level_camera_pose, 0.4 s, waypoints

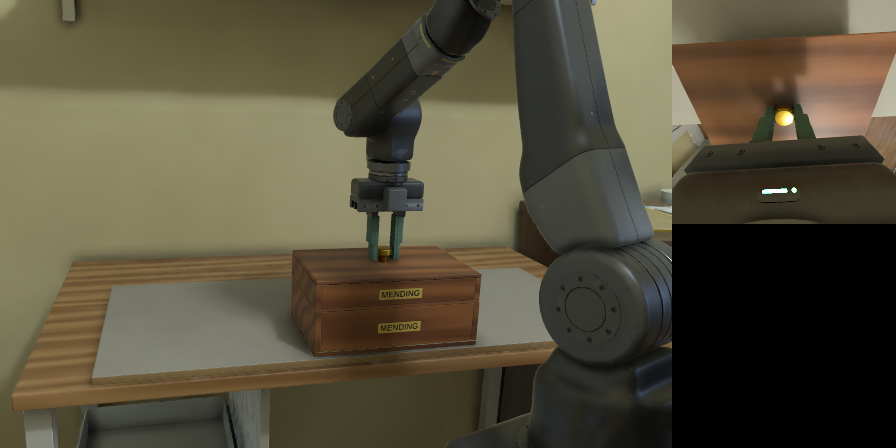R 89 273 1008, 0 100 0, 95 0 30, 27. Base. Camera 421, 1 22 98, 100 -4 0
R522568502500600500595500530027 B500500500

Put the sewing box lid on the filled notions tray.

R522568502500600500595500530045
